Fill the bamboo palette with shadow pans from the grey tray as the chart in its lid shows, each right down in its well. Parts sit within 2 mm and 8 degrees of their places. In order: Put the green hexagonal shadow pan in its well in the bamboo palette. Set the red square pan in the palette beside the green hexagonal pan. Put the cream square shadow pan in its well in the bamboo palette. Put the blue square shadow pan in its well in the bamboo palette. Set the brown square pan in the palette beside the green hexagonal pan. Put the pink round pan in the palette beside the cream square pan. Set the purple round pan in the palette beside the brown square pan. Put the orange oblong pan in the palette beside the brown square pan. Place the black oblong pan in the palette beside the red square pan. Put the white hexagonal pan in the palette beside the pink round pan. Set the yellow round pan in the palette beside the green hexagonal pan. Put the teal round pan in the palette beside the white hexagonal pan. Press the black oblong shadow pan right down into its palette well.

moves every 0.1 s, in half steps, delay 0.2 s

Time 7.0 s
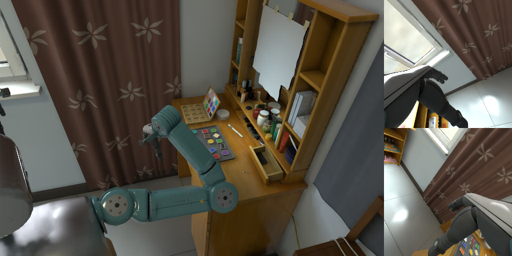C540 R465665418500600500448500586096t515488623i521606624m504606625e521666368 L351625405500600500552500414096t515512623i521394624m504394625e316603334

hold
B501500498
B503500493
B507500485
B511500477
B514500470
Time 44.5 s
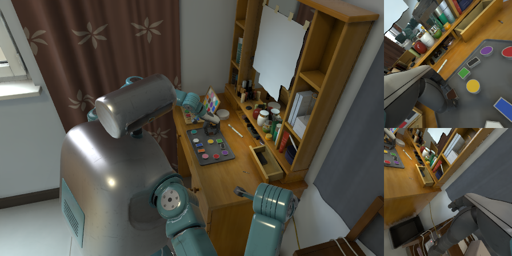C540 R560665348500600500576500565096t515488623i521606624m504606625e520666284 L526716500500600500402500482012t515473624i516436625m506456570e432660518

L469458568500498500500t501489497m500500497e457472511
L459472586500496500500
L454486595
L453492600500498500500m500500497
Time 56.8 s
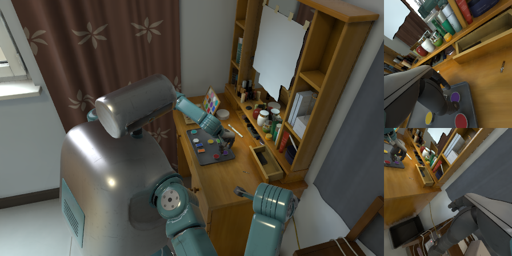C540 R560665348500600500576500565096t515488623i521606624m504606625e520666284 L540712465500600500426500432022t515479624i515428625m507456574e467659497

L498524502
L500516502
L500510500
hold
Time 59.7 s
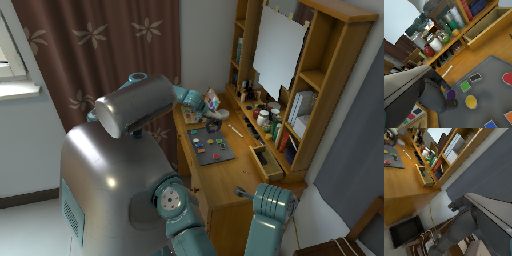C540 R560665348500600500576500565096t515488623i521606624m504606625e520666284 L524706498500600500404500473014t515473624i515434626m507456564e430656519

L452504602500540500500
L452506602502540502500
L453512598502540502500e478510501
L454520593500538500500e494514499
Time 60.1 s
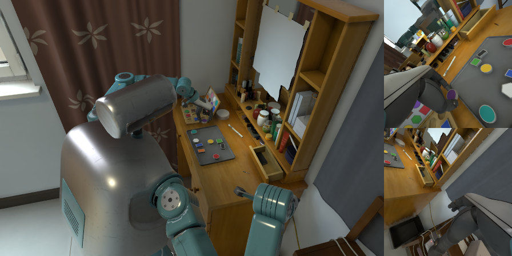C540 R560665348500600500576500565096t515488623i521606624m504606625e520666284 L514706520500600499400500501014t515473624i516434625m507455563e417658520

L463524577500532500500
L476526552502524500500
L487520527502516500500
L494510509
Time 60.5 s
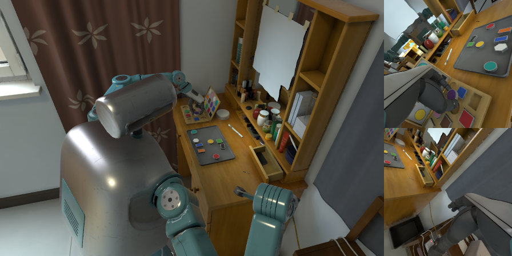C540 R560665348500600500576500565096t515488623i521606624m504606625e520666284 L506710538500600499403500525014t515473624i516434625m507455563e418661520

hold
hold
hold
L500504500t500495499i500504499
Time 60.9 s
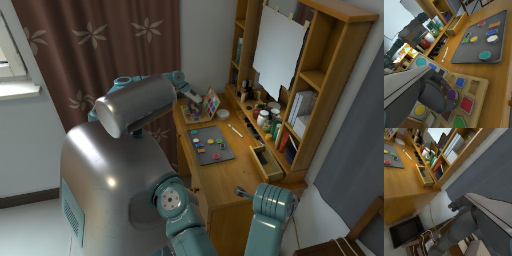C540 R560665348500600500576500565096t515488623i521606624m504606625e520666284 L504712540500600500405500530014t515473624i516434625m507455563e418662520

L502508500t500501500i500501500
L502508500i500499500
Lt500502500i500499500
Lt500502500i500498500
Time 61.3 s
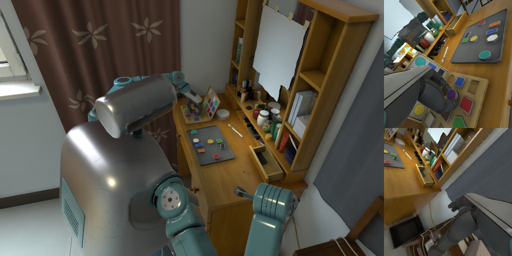C540 R560665348500600500576500565096t515488623i521606624m504606625e520666284 L505713540500600500405500530016t515475624i516433625m507455563e418663520

L500498500t500502500i500498500
L499486496500502502500t500502500
L500472488500504500500t500502500
L504466460500516500500m500501503
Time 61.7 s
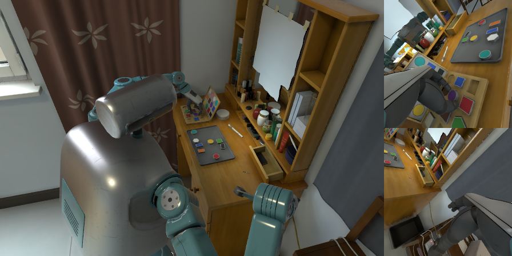C540 R560665348500600500576500565096t515488623i521606624m504606625e520666284 L505713540500600500405500530018t515476624i516431625m507455563e418662520

L508472431500530500500i500499500m500501506
L510482412500538500500e506492501
L509490408500538500500m499500506e510494500
L509494408500538500500i499499500m499500505e516498499
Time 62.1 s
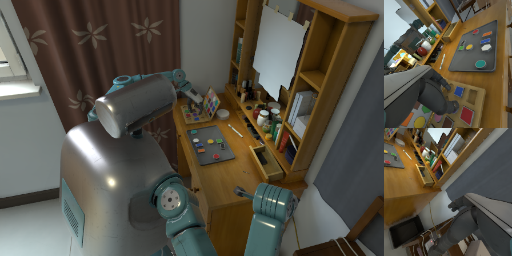C540 R560665348500600500576500565096t515488623i521606624m504606625e520666284 L506707530500600500410500544020t515478624i516430625m507456567e418660520

L509496408498540500500m500500504e522502497
L509500408498540500500i500499500m500500502e526504497
L511500408498538500500m500500502
L509500408500538500500
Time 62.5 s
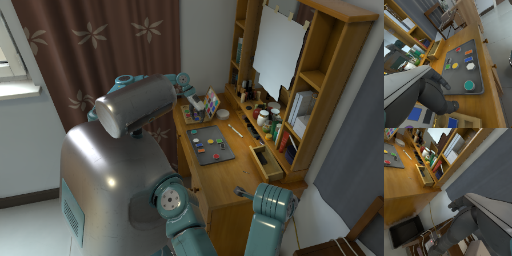C540 R560665348500600500576500565096t515488623i521606624m504606625e520666284 L508706510500600500426500567020t515478624i515428625m506456573e422660520

L511502408500538500500
L511506408498538500500
L509508408498538500500e549504488
L508514411500538500500e552504485
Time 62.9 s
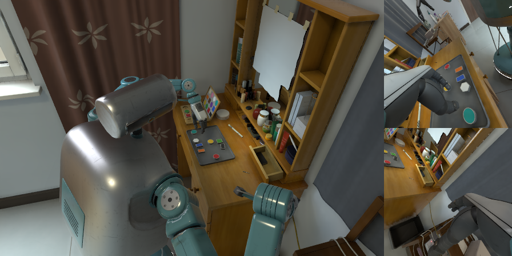C540 R560665348500600500576500565096t515488623i521606624m504606625e520666284 L510706491500600500448500585021t515478624i515428625m506457574e431662518

L509518416500538500500e553510481
L507522437500530500500e543514483
L504522460500520500500
L502514481
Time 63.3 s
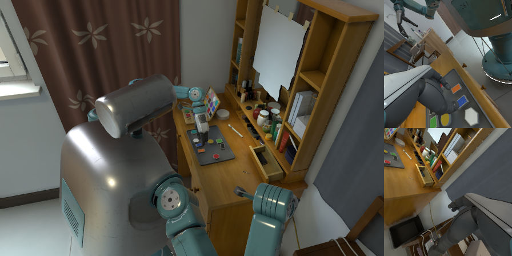C540 R560665348500600500576500565096t515488623i521606624m504606625e520666284 L512709472500600500473500596021t515478624i515428625m506457574e441664514

L501504494
hold
hold
hold
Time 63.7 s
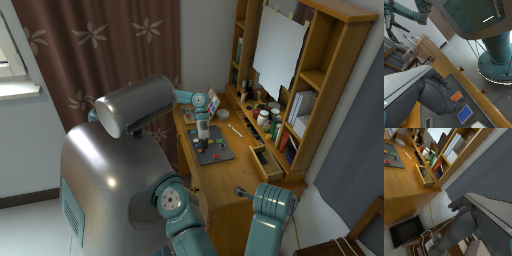C540 R560665348500600500576500565096t515488623i521606624m504606625e520666284 L512712469500600500479500598021t515478624i515428625m506457574e443665514

L500502502t501496500i500504500
L500504502
L498514502t500496500i499504500
L498522500500498500500i500502500
L498522500t500494499i500506499m500500498
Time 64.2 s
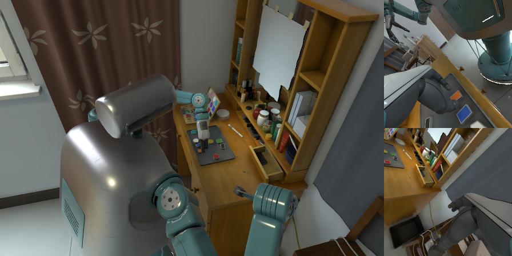C540 R560665348500600500576500565096t515488623i521606624m504606625e520666284 L512713469500600500479500598015t515474624i515431625m506457574e442666514

L500516500t500499500i500501500m500500499
Lt500496499i500505499m500500499
L500504500t500503501i500499501m500500501
hold
